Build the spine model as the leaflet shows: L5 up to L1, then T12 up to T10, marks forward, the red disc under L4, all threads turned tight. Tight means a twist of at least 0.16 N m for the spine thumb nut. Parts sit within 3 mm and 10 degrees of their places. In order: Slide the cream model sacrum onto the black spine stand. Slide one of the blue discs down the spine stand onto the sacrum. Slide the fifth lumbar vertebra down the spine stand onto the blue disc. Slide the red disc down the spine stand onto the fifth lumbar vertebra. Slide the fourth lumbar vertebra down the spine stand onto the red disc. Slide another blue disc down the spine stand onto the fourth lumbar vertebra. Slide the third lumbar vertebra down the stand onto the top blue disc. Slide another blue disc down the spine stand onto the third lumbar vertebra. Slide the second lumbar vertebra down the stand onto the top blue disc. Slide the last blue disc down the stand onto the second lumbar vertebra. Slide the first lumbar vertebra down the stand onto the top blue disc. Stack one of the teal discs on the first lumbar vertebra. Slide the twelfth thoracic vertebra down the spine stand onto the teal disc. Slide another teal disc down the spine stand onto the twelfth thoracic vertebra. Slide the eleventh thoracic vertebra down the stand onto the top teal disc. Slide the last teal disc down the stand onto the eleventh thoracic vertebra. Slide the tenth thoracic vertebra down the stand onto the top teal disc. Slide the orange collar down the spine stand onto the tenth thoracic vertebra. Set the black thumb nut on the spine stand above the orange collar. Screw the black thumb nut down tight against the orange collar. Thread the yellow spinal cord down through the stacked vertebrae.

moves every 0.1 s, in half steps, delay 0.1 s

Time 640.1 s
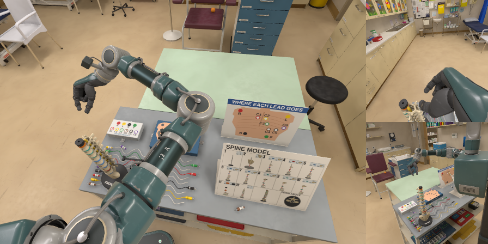C554 R403625354474575439408501540008t515530625i515564626m506543574r490540566l479539560e501599324

R490544449505518498500
R489546452505516498500
R489542459504512500500
R488538465503510499500
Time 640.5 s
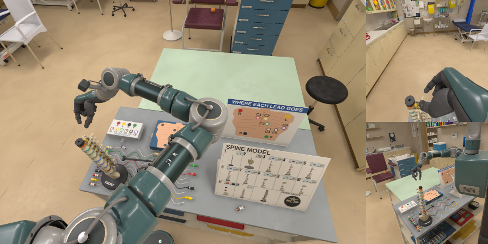C554 R402634345468578446414500551008t515530625i515564626m506543574r490540566l479539560e509599319

R491532475
R490522483
R491516490
R495510491
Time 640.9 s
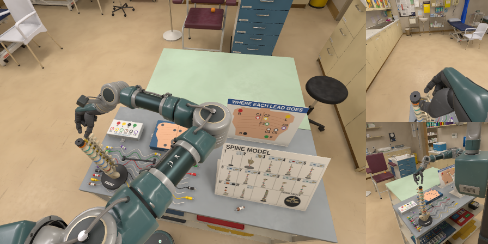C554 R400641340466578448416500554008t515530625i515564626m506543574r490540566l479539560e511601317

R496506494
hold
hold
R499498497
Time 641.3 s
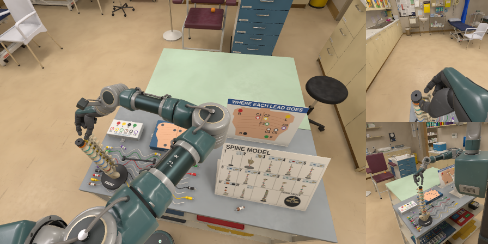C554 R400643339466578448416500554008t515530625i515564626m506543574r490540566l479539560e510602317

hold
R499502497
R497506497
R497512497503502499500
R496516494
R496518494
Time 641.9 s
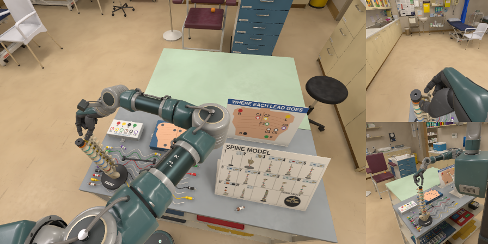C554 R400644339466579449416500555008t515530625i515564626m506543574r490540566l479539560e510602317

R497518497
R497514497
R497512497
R496508494
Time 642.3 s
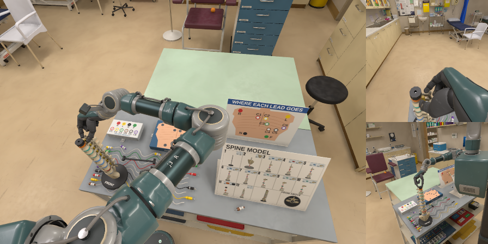C554 R399648339466579449416500555008t515530625i515564626m506543574r490540566l479539560e510603317

hold
R497500497
hold
R499500497
hold
Rt500504500i500495500
Rt500506500i501493500
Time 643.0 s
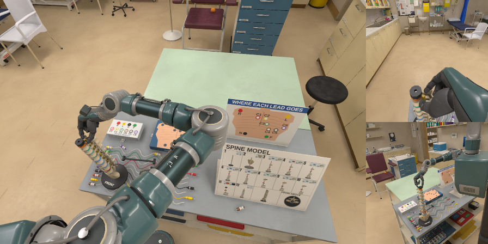C554 R399649339466579449416500555008t515530625i515564626m506543574r490540566l479539560e510604317

R497500497t500506500i501492500
Rt500506499i501492499
Rt500506499i501493499
Ri501494498m500500499r500500499l500500499
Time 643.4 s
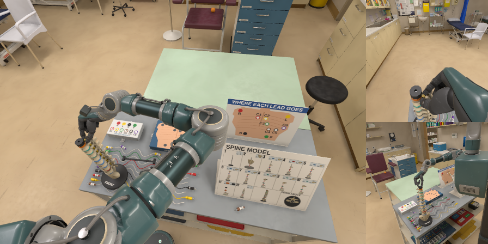C554 R399649339466579449417500555000t515536625i516556626m506543574r490540566l479539560e510604317

Rt501505498m500500497r500500497l500500498
Rl501500497
Rm500500497r500500497
Rm500500497l500501498
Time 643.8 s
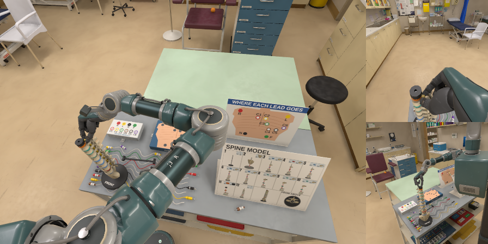C554 R399649339466579449416500555000t515536625i516556626m506543572r490540564l479539558e510604317

hold
Rm500501498r500501498l500501499
hold
hold
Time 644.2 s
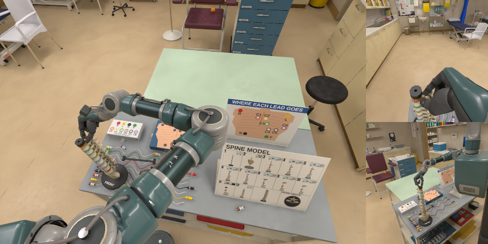C554 R399649339466579449416500555000t515536624i516555626m506544569r490541561l478540556e510604317

hold
R498500499
R500500504497500501500
R501500509496500500500
R500500511496500500500e497500503
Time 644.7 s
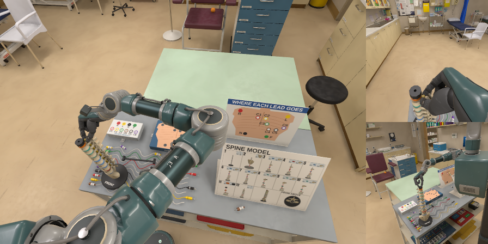C554 R399649339466579448416500555000t515536624i516555626m506544568r490541561l479540555e510604317

R501500509496500500500e497498503
R500500506
R499500502497500501500
R498500499
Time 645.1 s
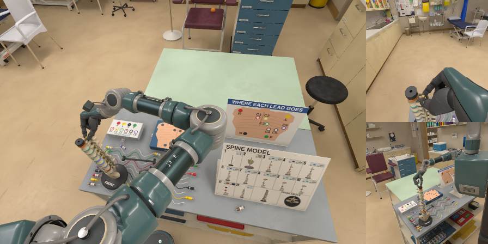C554 R400649342466577446416501555000t515536624i516555626m506544568r490541561l479540555e509604318

hold
hold
hold
R496500499501500498500
R494498498
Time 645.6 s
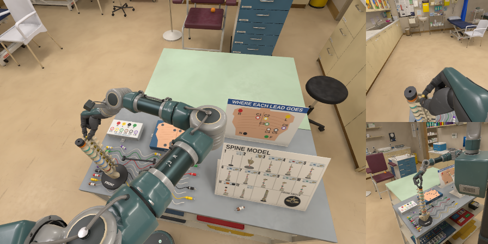C554 R400649342465576445416501555000t515536624i516555626m506544568r490541561l479540555e509605318

R493498497501500498500
R490498498501500498500
R490498498
R493498497501500498500
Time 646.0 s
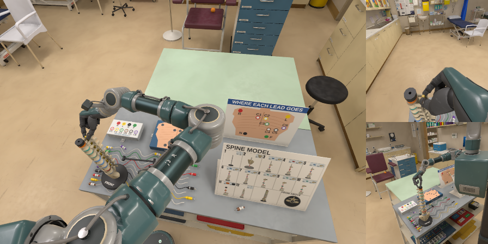C554 R399649342466577446416502555000t515536624i516555626m506544568r490541561l479540555e508604319

hold
R497500497
hold
hold
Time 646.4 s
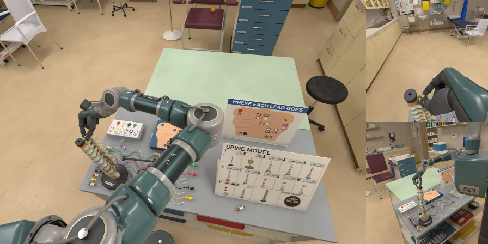C554 R398649342467577446416503555000t515536624i516555626m506544568r490541561l479540555e508604319

hold
Rt500504499i500496499
Rt500501500i500499500
Rt500499500i500501500
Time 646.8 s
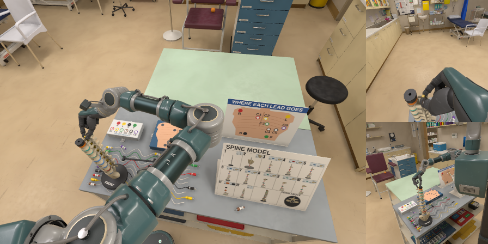C554 R398649342467577446416503555000t515536624i516556626m506544568r490541561l479540555e507604319

Rt500499500i500501500
Rt500498500i500502500
Rt500498500i500503500
Rt500495500i499508500m500500501r500500501l500500501
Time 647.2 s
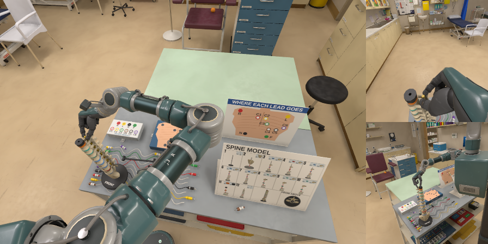C554 R398649342467577446416503555002t515534625i516557626m506544568r490541561l479540555e507604319

Ri499509499m500499503r500500502l500500502
Rt500498500m500499504
Ri498507500m500499503r500500502l500500502
Rm500500502r500500502
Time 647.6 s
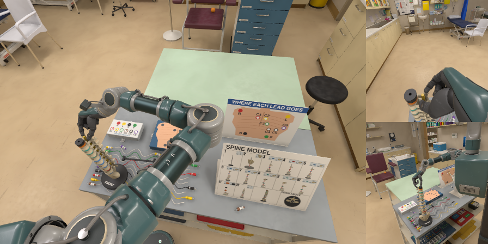C554 R398649342467577446417503555009t515530625i516565625m507543572r490541563l478540557e507604319

Ri499500500m500500502r500500502
Ri500497500r500500502l500499501
R497496497
R497492497i500497500r500499501l501499501
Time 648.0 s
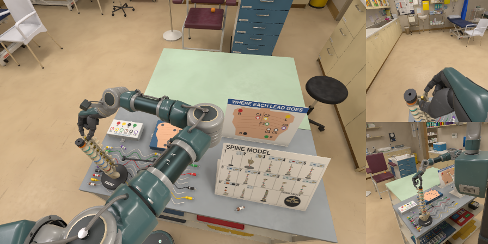C554 R398649342467577446417503555009t515530625i515566625m507543574r490541565l478540559e507604319

R497484497
R500476496i500499500
R500462496
R495450496
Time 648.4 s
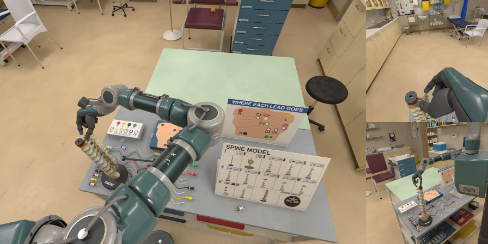C554 R398646342467577446417503555008t515530625i515564625m507543574r490540566l479539559e508603319

R486442497
R477442497502500501500
R464442498e477468519
R453446498502500501500e466470525
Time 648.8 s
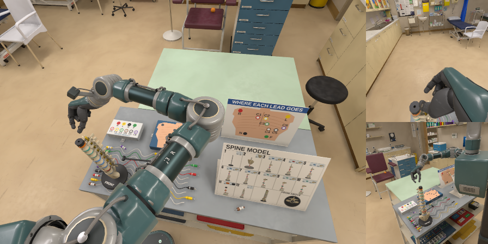C554 R395634342466577446417502555008t515530625i515564625m507543574r490540566l479539559e507599320

R442452498504500500500
R440456500
R444462499504500501500
R452468500
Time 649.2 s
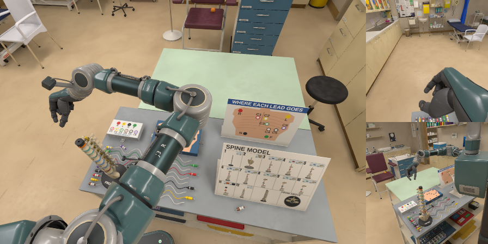C554 R384625343466579448417501555008t515530625i515564625m507543574r490540566l479539559e499593326

R466478499502500501500
R477484497
R489492496
hold
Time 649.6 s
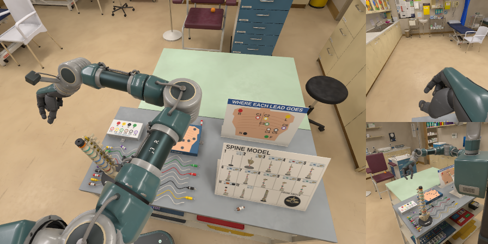C554 R378621343466579449417500555008t515530625i515564625m507543574r490540566l479539559e493591329

hold
hold
hold
hold
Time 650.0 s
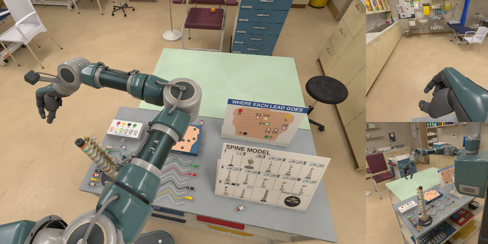C554 R378620343466579449417500555008t515530625i515564625m507543574r490540566l479539559e493590329

R497500497
hold
hold
hold
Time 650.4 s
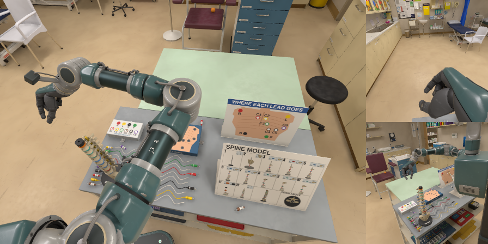C554 R378620343466579449417500555008t515530625i515564625m507543574r490540566l479539559e493590329

done
